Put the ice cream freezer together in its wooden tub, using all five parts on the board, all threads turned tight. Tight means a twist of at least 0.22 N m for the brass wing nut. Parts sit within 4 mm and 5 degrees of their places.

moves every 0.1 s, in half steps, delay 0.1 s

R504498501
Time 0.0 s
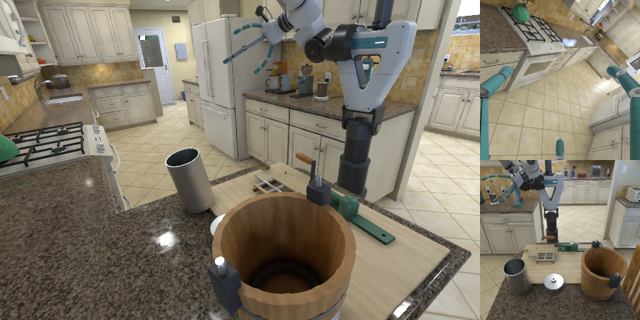C526 R501512499428543554553484583175t500404700i583548700m417548700e526434529

B501503505
B504510516
B507520532
B510530548
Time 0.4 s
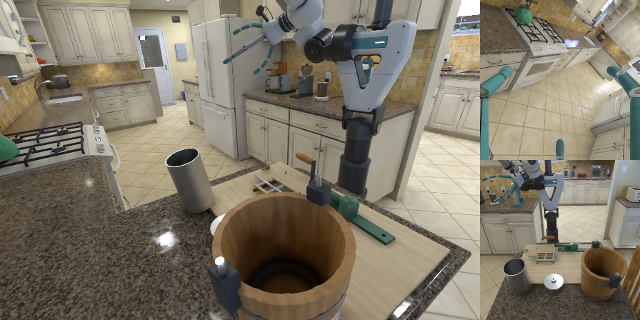C526 R501513495426543551550485585175t500404700i583548700m417548700e525434526

B512538560
B513543568
B514545573
B514544573
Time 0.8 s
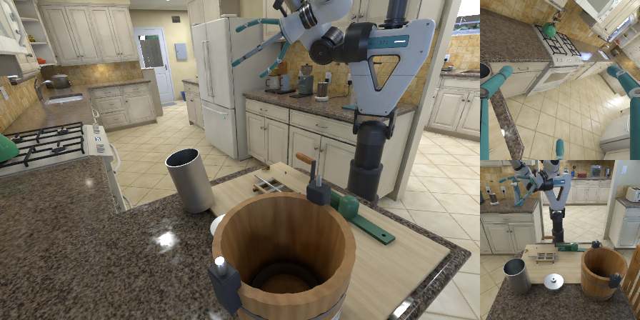C526 R508513456418543538535484592175t500404700i583548700m417548700e527433493

R501498506 B513540568
B511534559
B509527547
B506519532
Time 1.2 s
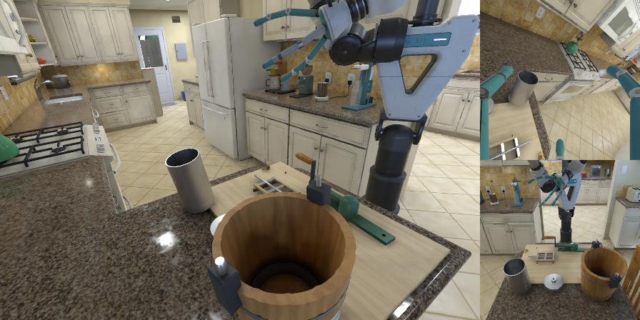C526 R524512419412542522517484597175t500404700i583548700m417548700e533433460

B503509516
hold
hold
hold
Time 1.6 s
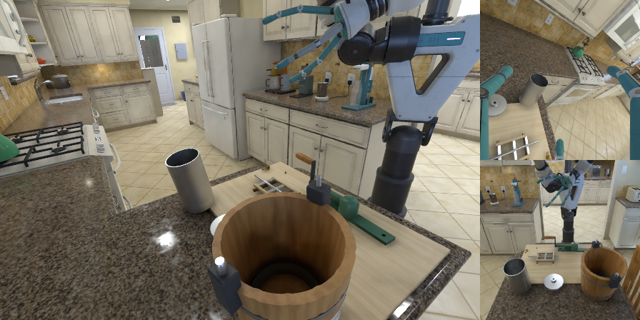C526 R527512412411543518513484598175t500404700i583548700m417548700e535434451

hold
hold
hold
hold
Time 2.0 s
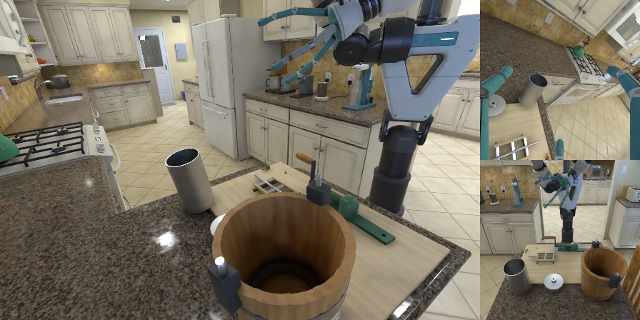C526 R525513413412543518513484598175t500404700i583548700m417548700e535434451

hold
hold
hold
R492504502497500493500t500502500i499499500m501499500
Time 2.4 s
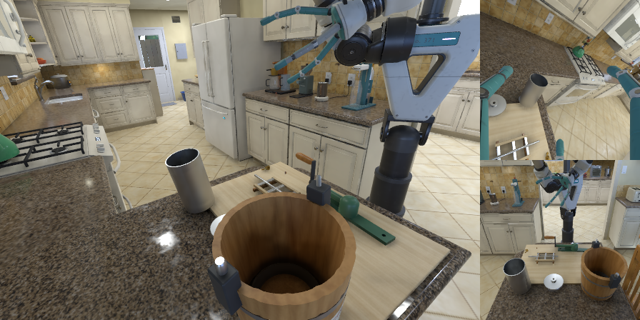C526 R526512412412543518513484598175t500404700i583548700m417548700e536434450

R479512503494502487500t500507500i494497500m506497500
R453528503491502477500t500512500i490494500m510494500
R430542505490502472500t500511500i490495500m510495500e402594596
R409554505486502467500t500511500i491495500m509495500e386634612
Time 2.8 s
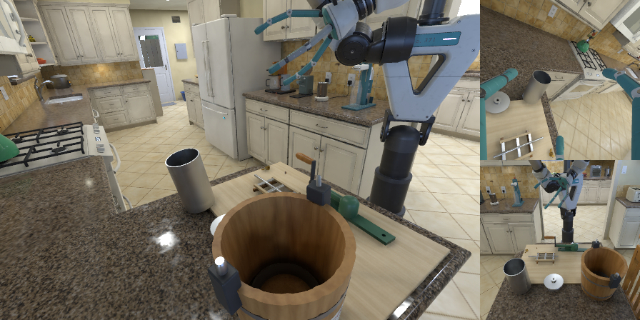C526 R522516412416551518512486598159t500415700i574543700m426543700e531437456

R396562506487504465500t500503501i496498501m504498501e385664618
R391568506485504464500t500518502i477487503m523487503e402678617
R391570506487504465500t500503499i498498499m502498499e422686609
R394570505487504465500t500499498i502501498m498501498e442690596
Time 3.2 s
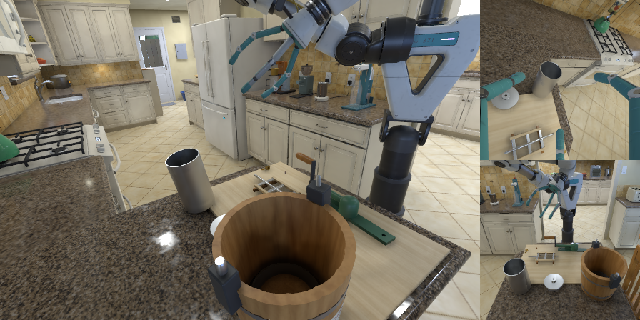C526 R504528413429569515512491599122t500430701i557533702m443533702e512461474

R394570505489504466500t500494499e460686579
R392570504489506466500t500499500e477668568
R391570506489506466500e492638557
R390572507489506466500e502606549
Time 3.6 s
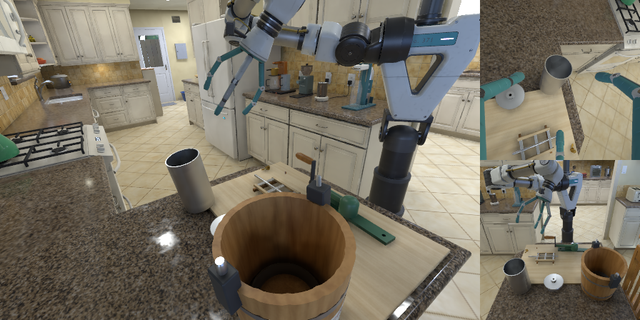C526 R489540413444582512513494599137t500425700i565537700m435537700e504490487

R390572507490504465500e507576540
R393572507490504465500e504550527
R396572506490506465500e501528513
R403568506489506466500e498512499
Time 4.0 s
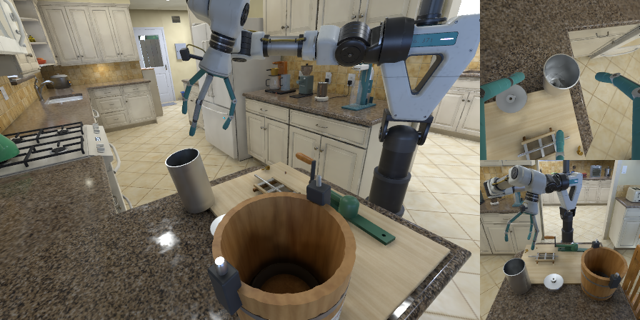C526 R469555413466594509516497599137t500425700i565537700m435537700e504504493

R413562505489506469500e495502490
R427554505491504473500
R443546503494504477500
R460536503493504481500e491496477
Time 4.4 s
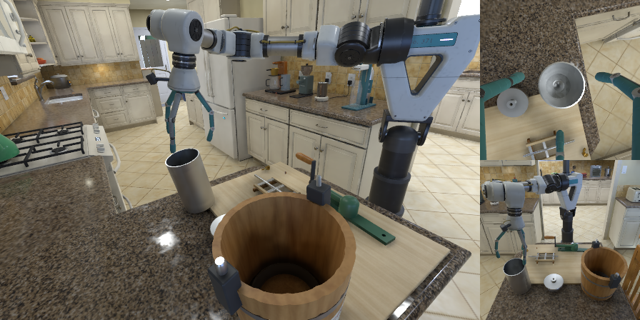C526 R456566414485599505519498598137t500425700i565537700m435537700e504504492

R476524501495504485500e491500480
R489514502
hold
hold
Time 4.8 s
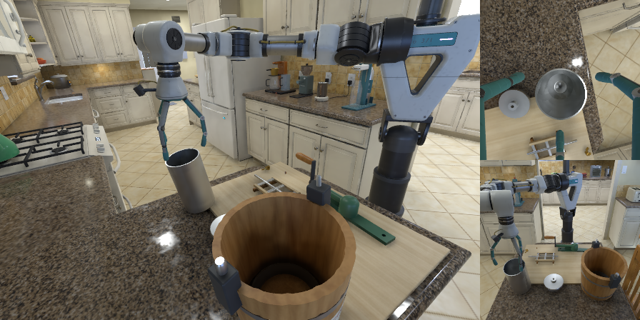C526 R451571414493600503521498598137t500425700i565537700m435537700e503503489

hold
hold
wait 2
R508494503
R509494504
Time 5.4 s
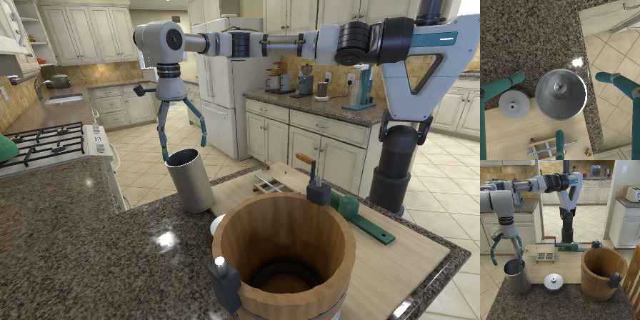C526 R451571414493600503521499598137t500425700i565537700m435537700e502503489

hold
hold
R504496501
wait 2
R506514502
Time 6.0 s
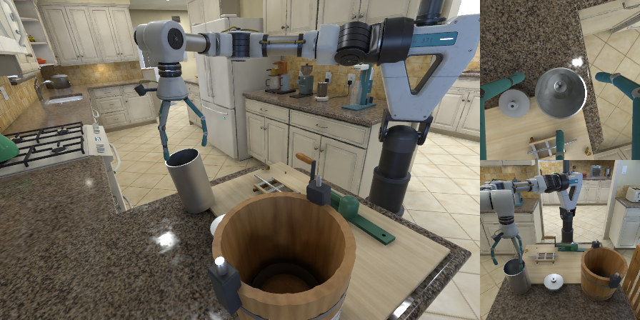C526 R452571414493600503521498598137t500425700i565537700m435537700e503504489

R508530505498498499500
R509546508
R511550509
R510546507500500500500
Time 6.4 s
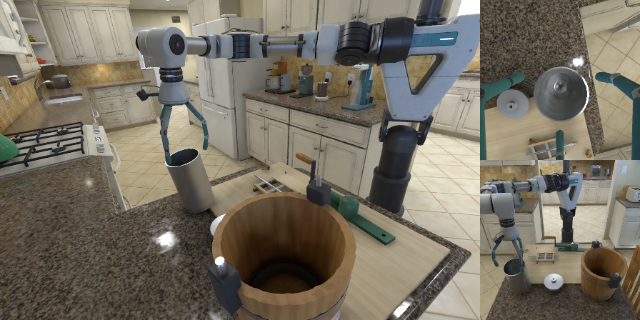C526 R452575414494600503520499598137t500425700i565537700m435537700e503505490

R510540507
R508530505
R508524505
R508514503
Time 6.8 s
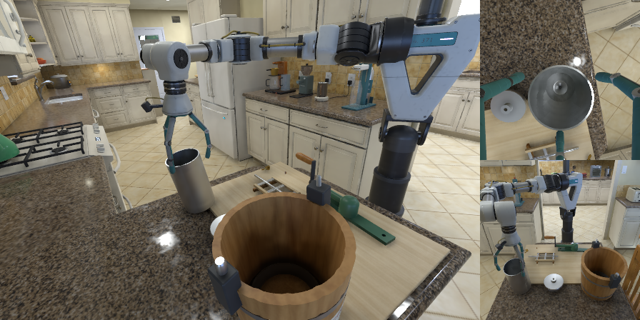C526 R453583415494600503520499598137t500425700i565537700m435537700e503506491

hold
hold
hold
hold
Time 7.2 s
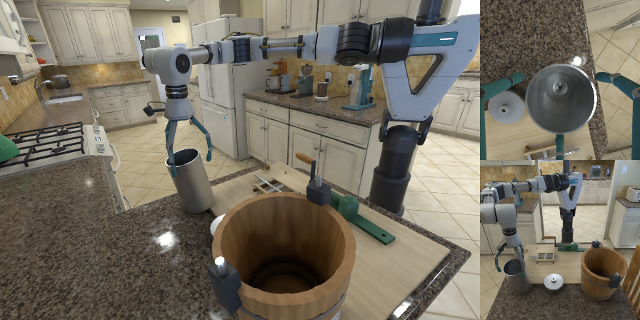C526 R454585415494600503520499598137t500425700i565537700m435537700e503507491

R503496502t500505500i496498500m504498500
hold
Rt500505500i496498500m504498500
Rt500505500i496497500m504497500
Rt500505500i496497500m504497500
